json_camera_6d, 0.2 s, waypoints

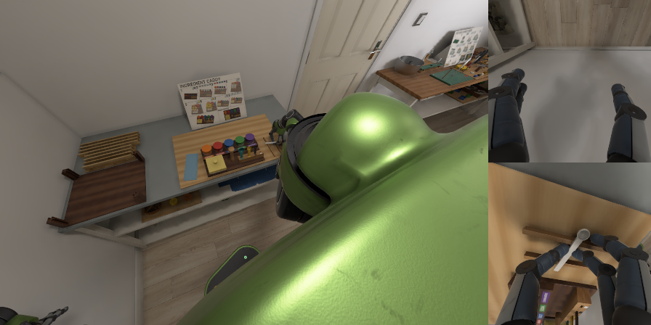R 197 -137 1063, -10 62 78, 66 63 -41, 16, tips 0 -9 144, 12 39 147, -12 9 148. L -641 594 544, -14 54 83, 25 83 -50, 126, tips 0 75 145, 12 -74 147, -12 -74 147. Base. Head -45 55. Camera 830, 0 -57 -82
{"right": {"position": [0.197, -0.137, 1.063], "rotation": [0.746, -0.472, 0.470, 0.658, 0.628, -0.415], "gripper": 0.016, "thumb": [0.000, -0.009, 0.144], "index": [0.012, 0.039, 0.147], "middle": [-0.012, 0.009, 0.148]}, "left": {"position": [-0.641, 0.594, 0.544], "rotation": [0.958, -0.138, 0.251, 0.251, 0.827, -0.502], "gripper": 0.126, "thumb": [0.000, 0.075, 0.145], "index": [0.012, -0.074, 0.147], "middle": [-0.012, -0.074, 0.147]}, "base": [0.000, 0.000, 0.000], "head": [-0.780, 0.964]}

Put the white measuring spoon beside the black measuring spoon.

{"right": {"position": [0.197, -0.150, 1.044], "rotation": [0.702, -0.570, 0.427, 0.711, 0.599, -0.370], "gripper": 0.001, "thumb": [0.000, -0.002, 0.141], "index": [0.012, 0.039, 0.147], "middle": [-0.012, -0.004, 0.142]}, "left": {"position": [-0.641, 0.595, 0.544], "rotation": [0.956, -0.140, 0.258, 0.256, 0.829, -0.497], "gripper": 0.126, "thumb": [0.000, 0.075, 0.145], "index": [0.012, -0.074, 0.147], "middle": [-0.012, -0.074, 0.147]}, "base": [0.000, 0.000, 0.000], "head": [-0.780, 0.964]}
